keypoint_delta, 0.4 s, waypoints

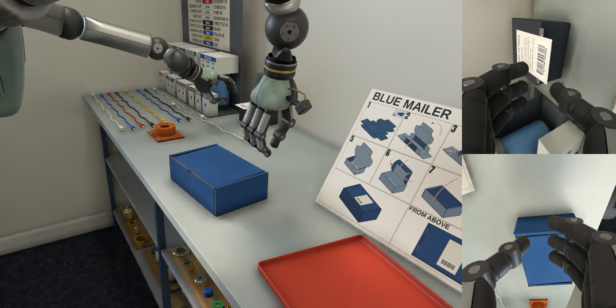R 77 280 732, -9 99 14, -83 0 -56, 20, tips 0 -20 145, 23 18 146, 0 18 147, -23 18 147. L -13 338 1385, 72 58 39, -51 82 -27, 24, tips 0 22 145, 23 -20 146, 0 -20 146, -23 -20 147. Base. Camera 1265, 0 39 92, 100 0 0

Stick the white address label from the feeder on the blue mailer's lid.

R500500501504501502497501497t500499500i500501500m500500501r500500499 L548548515501500500501500500t500501500m500500501r500500500 B500500500
